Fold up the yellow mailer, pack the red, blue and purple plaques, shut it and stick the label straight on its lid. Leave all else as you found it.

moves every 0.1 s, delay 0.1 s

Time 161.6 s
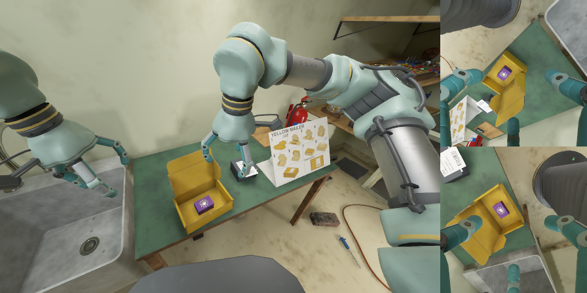C539 R506573323496600508449504414090t500447647i546526647m454527647e577530321 L433573308519598507403520485089t500553647i546474646m455473647e368548274 E493539

R501523499e500526500 L501523499e501525501
R501528498e500530501 L501528499e501529501
R501532498e500533501 L501532499e500533501
R501532498e500533501 L501532499e500532501
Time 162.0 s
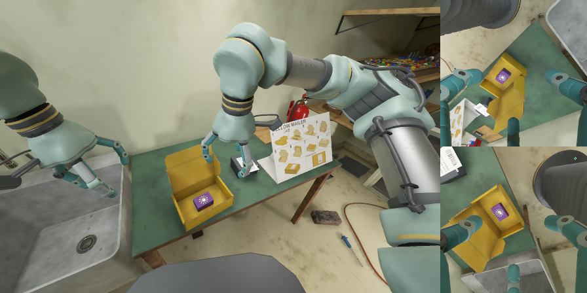C540 R506573323496600508449504414090t500447647i546526647m454527647e577530321 L433573307519598507403520485089t500553647i546474646m455473647e368548274 E493539

R501530499e500531501 L501529499e501530501
R501527499e500529500 L501527499e501528501
R501527499e500528500 L502526498e501528501
R501527499e500529500 L502527498e501529501
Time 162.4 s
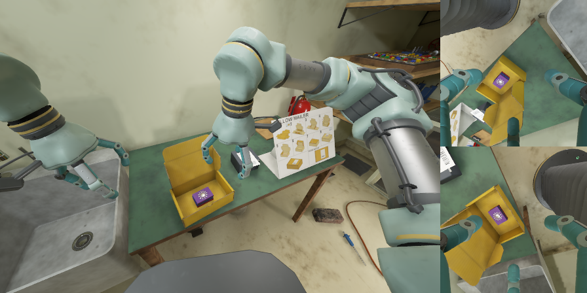C540 R506574323496600508449504414090t500447647i546526647m454527647e577531321 L433574308519598507403520485089t500553647i546474646m455473647e368549274 E493539

R501528499e500530500 L501527499e501529501
R501528499e500530500 L501528499e501530502
R501528499e500530500 L501528499e501530501
R501528499e500530500 L501528499e501530501
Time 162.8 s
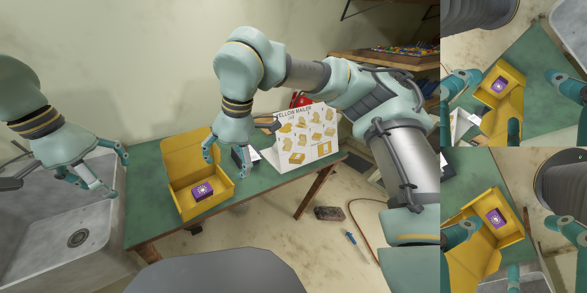C540 R506574323496600508449504414090t500447647i546526647m454527647e577530321 L433574308519598507403520485089t500553647i546474646m455473647e368548274 E493539

R502528499e500531500 L501528499e501530501
R502528499e500531500 L501528499e501530501
R501528499e500530500 L501527499e501530501
R501529499e500531501 L501528499e501530501
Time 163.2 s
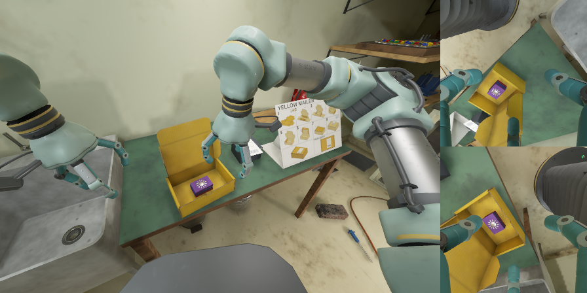C540 R506574323496600508449504414090t500447647i546526647m454527647e577530321 L433574308519598507403520485089t500553647i546474646m455473647e368548274 E493539

R501526499e500528500 L501526499e501528501
R501526498e500529500 L501526499e501528501
R501527498e500529500 L502527499e501529501
R501529498e500531501 L502528499e501530501
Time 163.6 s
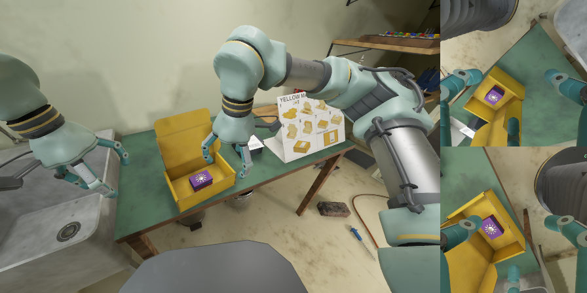C540 R506574323496600508449504414090t500447647i546526647m454527647e577530321 L433574308519598507403520485089t500553647i546474646m455473647e368548274 E493539

R501528499e500530501 L501528499e501529501
R501526499e500528501 L501526499e500528501
R501524499e500525500 L501524499e500526501
R501521499e500523500 L501520498e501523501
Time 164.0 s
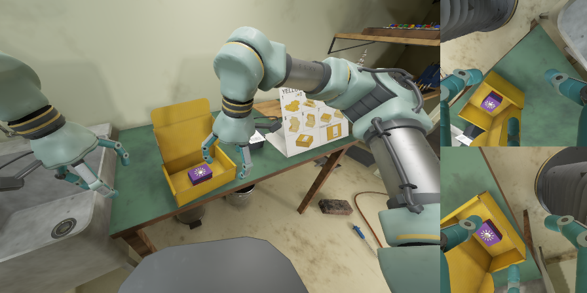C540 R506574323496600508449504414090t500447647i546526647m454527647e577531321 L433574308519598507403520485089t500553647i546474646m455473647e368549274 E493539

R501517499e499520499 L501516498e502520502
R501511499e499515499 L501511499
hold
hold
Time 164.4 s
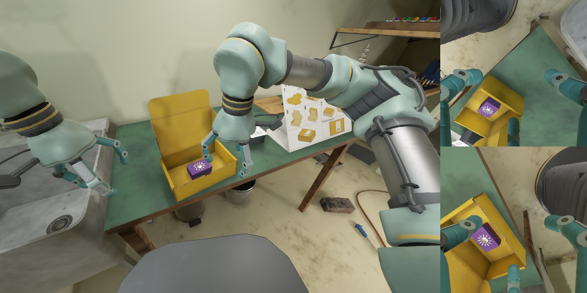C540 R506572323496600507449504414090t500447647i546526647m454527647e577530321 L433572308519598507403520485089t500553647i546474646m455473647e368548275 E493539

hold
hold
R494488506 L498503510500504498500t500502500i501499500m498499500
R485475514501500501500 L494507524500509496500i502499500
R472456525503499502500 L489513544500517492500
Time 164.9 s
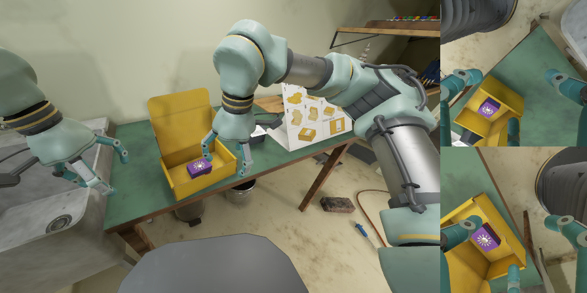C539 R506572323496600507449504414090t500447647i546526647m454527647e576530321 L433572308520598507403521486090t500553647i546474646m454473647e368549275 E493539

R463443533504499502500 L484518560500523490500
R458434538504499502500 L481522570500527488500
R456431541504499502500 L481523573500528487500t500502500i502499500m498499500
R457437543505499503500 L487522569500525488500
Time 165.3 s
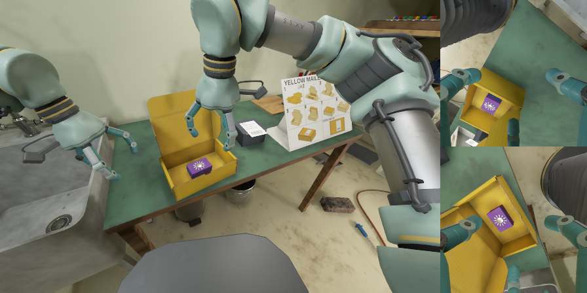C540 R495555333494599510449506414090t500447647i546526647m454527647e565517318 L429577325531595500405531507093t500554647i547473646m453472647e370552278 E493539

R458445545506499503500 L495520562501521490500
R462461547506499503500 L508516549501515494500
R466477549506499503500 L520512536
R469491549506500504500 L529510526
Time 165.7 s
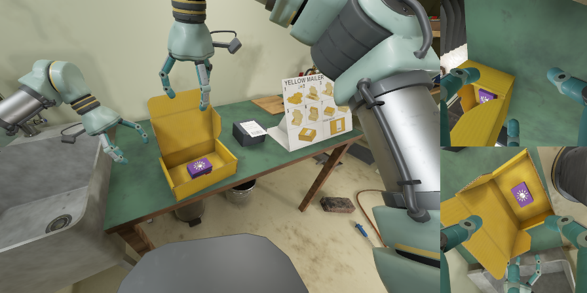C540 R481537348492599515450509414090t500447647i546526647m454527647e546505312 L427584346541590490414542530096t500556647i549472646m452472647e379552288 E493539

R474509544 L535509522501501500500
R479525537504500502500 L537510521
R487534524 L534509518
R495534512502500501500 L527507514
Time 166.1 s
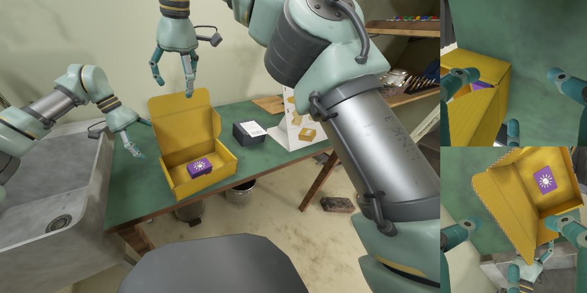C540 R472537363489598519450511414090t500447647i546526647m454527647e528508310 L437588354542590489416543533097t500556647i549472646m452472647e389553297 E493539

R500523502 L517504508
R502512498
hold
hold
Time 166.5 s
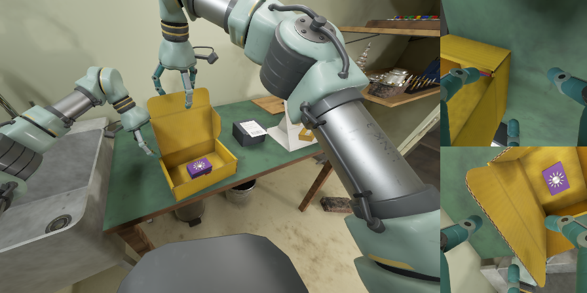C540 R470546367488597520450512414090t500447647i546526647m454527647e529513313 L443590358542590489416543533097t500556647i549472646m452472647e394554300 E493539

hold
hold
hold
hold
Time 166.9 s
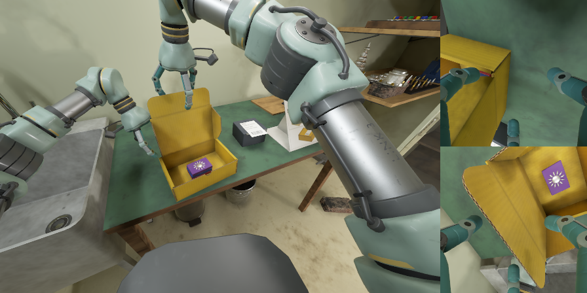C540 R470547367488597521450512414090t500447647i546526647m454527647e530513314 L443590358542590489416543533097t500556647i549472646m452472647e394554301 E493539

R503500498
hold
hold
hold
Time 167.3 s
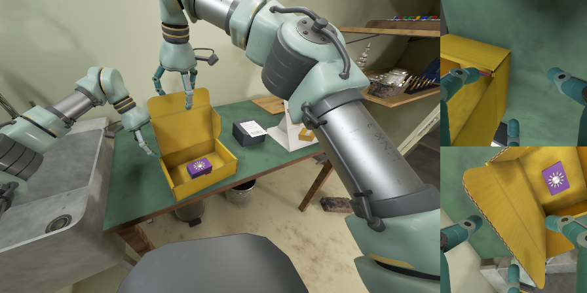C540 R470547367488597521450512414090t500447647i546526647m454527647e530513314 L443590358542590489416543533097t500556647i549472646m452472647e394554301 E493539

hold
L504501499
L506505501
L507511501
R502499498 L507514502
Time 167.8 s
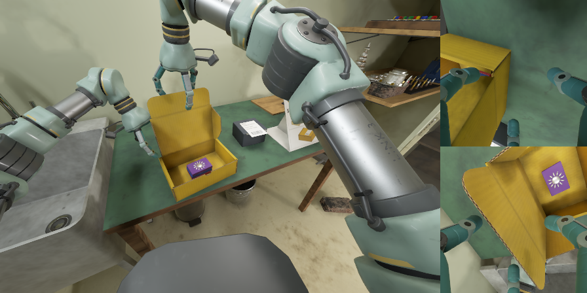C540 R470547367488597521450512414090t500447647i546526647m454527647e530514314 L444591358542590489416543533097t500556647i549472646m452472647e394555301 E493539

R504500494 L505514501
R507500488 L503511500
R512500480 L502507499
R517500473
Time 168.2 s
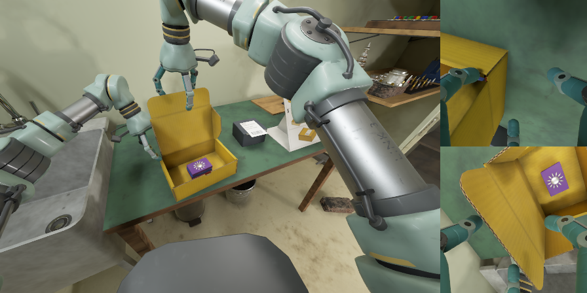C540 R471547365488597521450512414090t500447647i546526647m454527647e532513314 L445595359542590489416543533097t500556647i549471646m452472647e395557301 E493539

R523502464497500499500e535501507
R528504456495500497500e536502506 Li501502501
R532509449492500495500
R533514446491500494500 Li501503502
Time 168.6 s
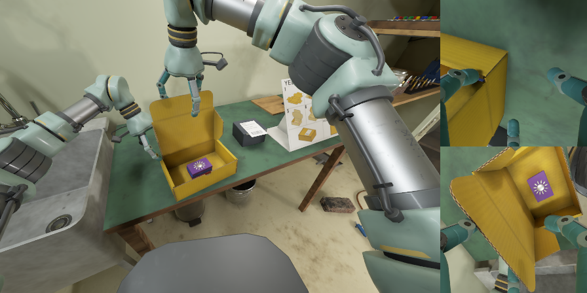C540 R477548355489598519451511414090t500447647i546526647m454527647e544513317 L445596359542590488416544533097t500556647i548470646m452472647e395557302 E493539

R534522445490500494500
R533529447489500494500
R531537451490500494500m501500500 Li502503502
R528543455491500495500t500501500
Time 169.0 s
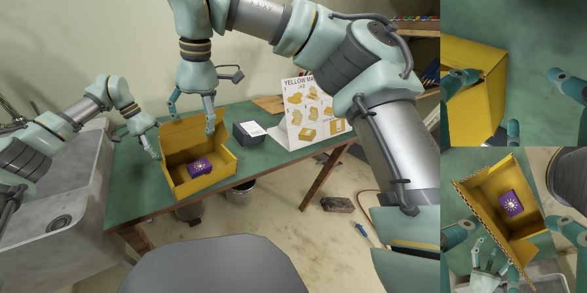C540 R487554338495599509451506413090t500446647i546526647m454526647e556515318 L445595359542590488416544533097t500556647i548471646m452472647e395557302 E493539

R525549460493500496500t500501500 Li502503501
R522552465 L502503499502500501500i501504501
R518552472m502501500 L504499498503504501500
R514550478498500499500m503501500 L507495497503510500500
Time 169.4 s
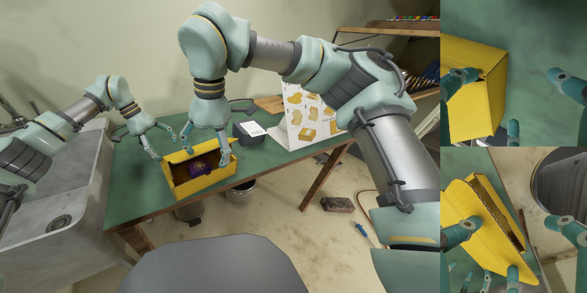C540 R495569324499600501451501413090t500447647i546526647m453526647e564526322 L445595359542590488416544533098t500556647i550471647m452472647e395557302 E493539

R510546484 L513492495504522499500
R507540489 L518491493505533497500i499503500
R505534492m503500500 L522491490506541495500i499499499
R503529495 L524492488506545494500i499498499
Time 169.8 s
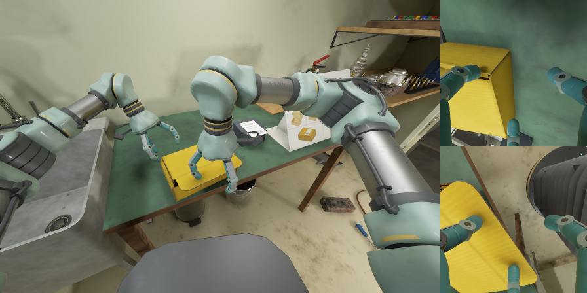C540 R499585318500600500451500413090t500447647i546526647m454527647e567537325 L448594358541590483425544550097t500556647i550474648m452472647e399554304 E493539

R502523497 L525494485507547496500i499497499
R501517498 L525495482507548500500
R501512499m501500500 L524497480509547506500i500499500
R501509499 L522499479510545511500
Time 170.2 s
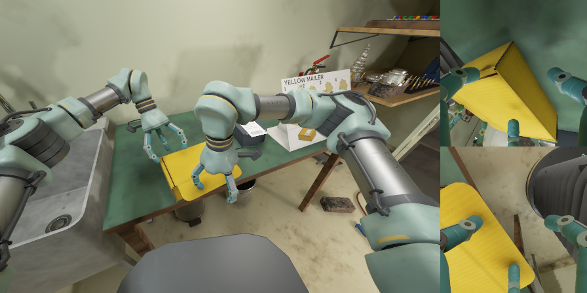C540 R499593317500600500451500413089t500447647i546526647m455527646e568543326 L456592354532590470462541583097t500556647i549472647m452472647e407548308 E493539

R501512498 L518502481510538513500
R502517497499500499500t500499500m500499501 L513502485508529512500
R502524497498500499500 L507501491505517507500
R502529497m499499501 L503500495502508502500
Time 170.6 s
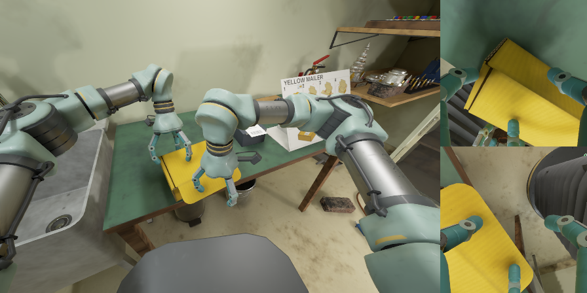C539 R499597317500600500451501413089t500448647i546526647m456527646e568545326 L461593348506595471499529596098t500556647i550471647m452472647e413541310 E493539

R501528498 L501500498500502499500i499501500
R499522500t500499500m498499500 L500499499498500497500
R498509502 L499498500496499494500
R497496505 L499496500494498491500
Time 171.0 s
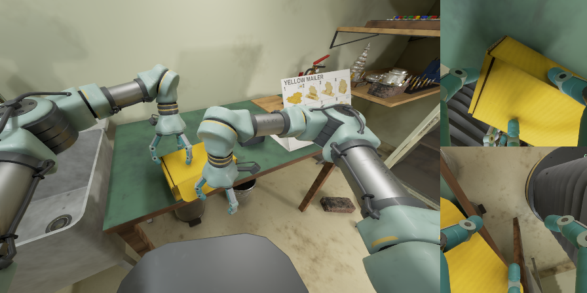C540 R500605316501600499451500413088t500448647i546526647m456527647e568551327 L461593347503596472505528596098t500558647i549472647m451472647e414540310 E493539

R495484508 L498495501491496486500
R493476511t500498500m496499499e494487500 L497494501488495482500t500497500
R491471513 L497495501486495479500t500495500
R490469513m495499499 L497495501486495478500t500493500
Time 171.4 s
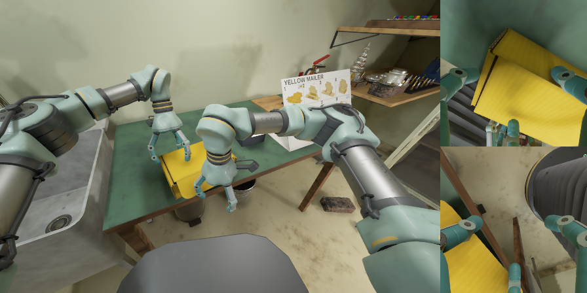C540 R499603317501600498451499413088t500447647i546526647m457527647e567550326 L461592348516592464505536593101t500561646i549472647m451472647e413543309 E493539

R490470514m494499500 L497496501487495480500t500492500
R490473515 L498496500489496482500t500492500
R488480518m493499500 L499497499492497487500t500492500
R488487520 L500497498t500492501
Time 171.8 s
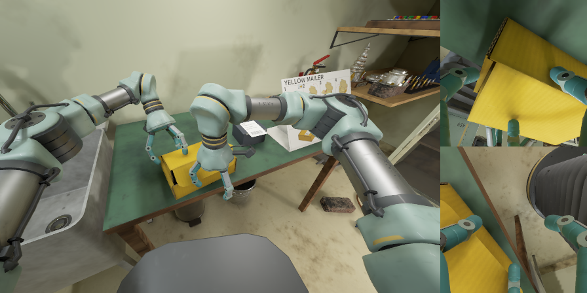C540 R496594322501600498451499413089t500447647i546526647m456526646e565544326 L460591349538580453509547588099t500559646i549472647m451472647e413547310 E493539

R489493518
R491496515t500501500m494499500 Lt500492501
R494497510 Lt500493500
Lt500493500
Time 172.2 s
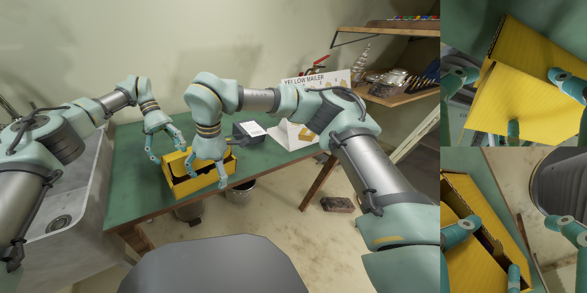C540 R493592327501600498451499413090t500446647i546526647m455527647e562541326 L460590349544575451511550586098t500557647i549472647m451471647e413549310 E493539

Lm500501500
hold
Rm495498499
hold
R499498501 L504499496501502502500t500493499
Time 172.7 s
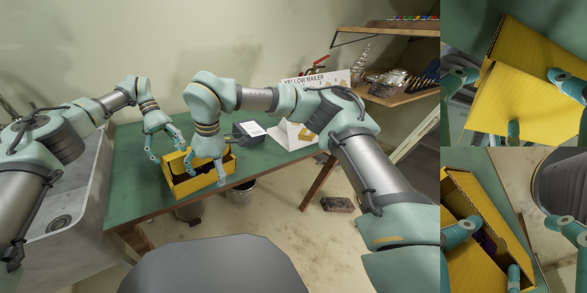C540 R492592328501600499451500413090t500447647i546526647m454527647e561541326 L459590349544575451510550586098t500557647i549472647m451472646e413549310 E493539

R500498500 L505500495504503506500
R501498497 L506500494507504510500
R502498495 L507502493510505514500
R504496492 L508504492511505518500e503494501
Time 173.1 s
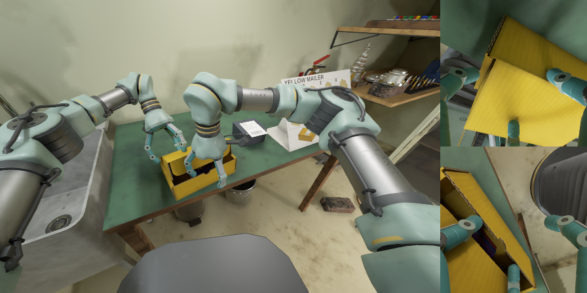C540 R493592328501600499451500413090t500447647i546526647m454527647e562541326 L460590349539579453510547588096t500555646i549472647m451472646e413547310 E493539

R506494489 L508505492513506520500t500495500
R509491487m495498500 L508506492514506522500
R512489485 L507506492515507523500t500496501
R515485485 L506507493514507522500m500500501
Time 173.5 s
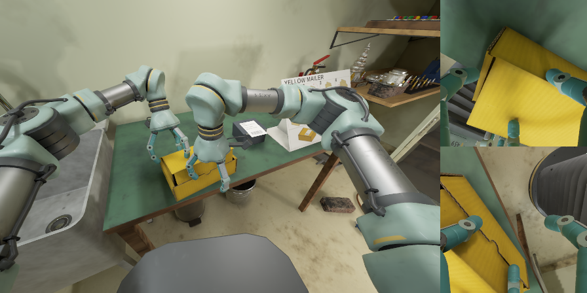C540 R495591324501600499451500413090t500447647i546526647m454526647e563541326 L461591347519591463506537593096t500554646i549472647m451471646e413544309 E493539

R518480487 L505506494514506522500t500499501m501501501
R519475491m503501500 L504506495513505520500
R519472495 L503504495511505517500t500501500
R517470498m504501500 L502503496508504513500t500501500m503501501
